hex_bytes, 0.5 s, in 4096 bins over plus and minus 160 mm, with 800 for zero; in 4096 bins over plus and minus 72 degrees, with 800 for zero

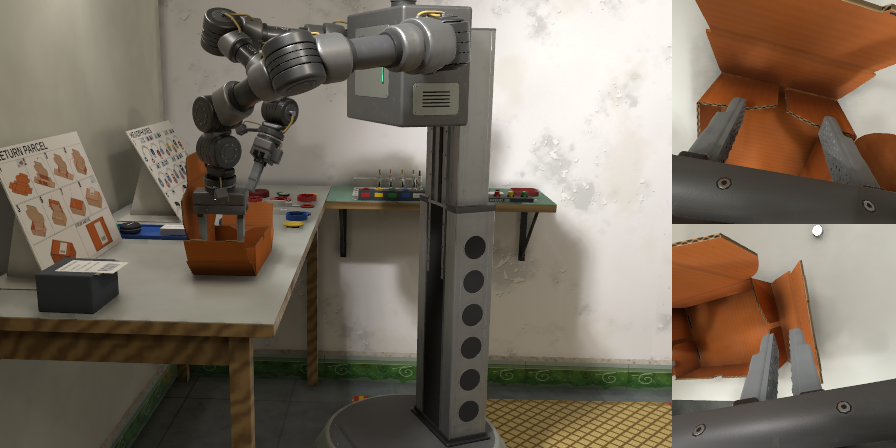R -214 307 1808, -34 90 -27, 4 30 95, 12. L -246 385 1529, -1 99 11, -100 -1 5, 67. Base. Camera 459, 0 22 98, 100 0 0

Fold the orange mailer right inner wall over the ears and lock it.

7AEA4E9D190C78F86AE408027EE800800800800610800800800
